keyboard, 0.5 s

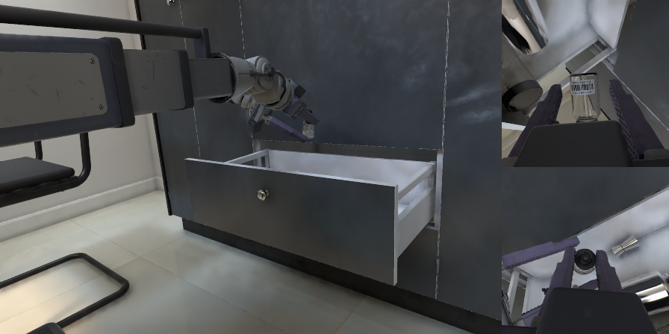R 131 89 810, 53 42 73, 49 55 -67, 23. L 129 122 845, 81 56 -17, 53 -57 63, 54. Camera 357, -2 24 97, 100 9 0

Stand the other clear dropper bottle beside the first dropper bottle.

R> a3 f21 w30 k9 q5 l2 x8 L> a63 f23 w65 i16 q5 j6
